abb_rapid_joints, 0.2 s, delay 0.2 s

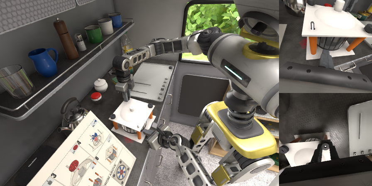R joints 57 53 -57 104 72 -99 75, 435 -265 968, 0 0 -100, -52 -86 0, 23. L joints 48 27 -95 108 -4 -36 60, 379 -91 880, 48 -72 -50, -83 -55 -1, 0. Torso joints 478. Base. Camera 441 306 1491, -10 -74 -66, -98 20 -8
T_ROB_R: MoveAbsJ [56.7,52.9,-57.0,104.1,72.2,-99.5,75.2], vmax, fine, tool0;
T_ROB_R: g_MoveTo 22.8;
T_ROB_L: MoveAbsJ [47.7,27.0,-95.2,108.5,-3.5,-35.6,59.9], vmax, fine, tool0;
T_ROB_L: g_MoveTo 0.0;
Set_torso [477.6];
Set_base [0.0,0.0,0.0];

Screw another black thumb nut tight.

T_ROB_R: MoveAbsJ [56.4,52.6,-56.5,103.8,72.0,-99.8,81.2], vmax, fine, tool0;
T_ROB_R: g_MoveTo 0.0;
T_ROB_L: MoveAbsJ [47.9,26.6,-96.1,107.4,-2.3,-36.0,59.6], vmax, fine, tool0;
Set_base [0.1,0.1,0.0];
